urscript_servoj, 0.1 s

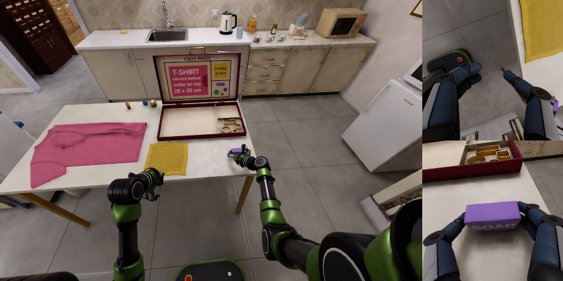R joints 10 11 73 64 -55 34, 711 -233 31, 84 -2 -55, -2 -100 0, 76, tips 0 -47 145, 12 46 147, -12 46 146. L joints 0 -11 138 16 -79 158, 445 190 173, 17 0 -99, 89 -42 15, 37, tips 0 28 145, 12 -26 147, -12 -27 146. Torso joints 644. Base. Head -6 49. Camera 111 -8 847, 65 -6 -75, -10 -100 0
servoj([0.1749, 0.1984, 1.2734, 1.1116, -0.9562, 0.5900]) # right
rq_move(102) # right
set_thumb([0.000, -0.047, 0.145]) # right
set_index([0.012, 0.046, 0.147]) # right
set_middle([-0.012, 0.046, 0.146]) # right
servoj([-0.0073, -0.1992, 2.4025, 0.2706, -1.3855, 2.7514]) # left
rq_move(179) # left
set_thumb([0.000, 0.028, 0.145]) # left
set_index([0.012, -0.026, 0.147]) # left
set_middle([-0.012, -0.027, 0.146]) # left
set_torso([0.644])
set_base([0.000, 0.000, 0.0000])
set_head([-0.0989, 0.8511])

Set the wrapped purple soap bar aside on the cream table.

servoj([0.1749, 0.1992, 1.2699, 1.1131, -0.9551, 0.5877]) # right
rq_move(88) # right
set_thumb([0.000, -0.051, 0.145]) # right
set_index([0.012, 0.051, 0.147]) # right
set_middle([-0.012, 0.051, 0.146]) # right
set_base([0.000, 0.000, -0.0001])
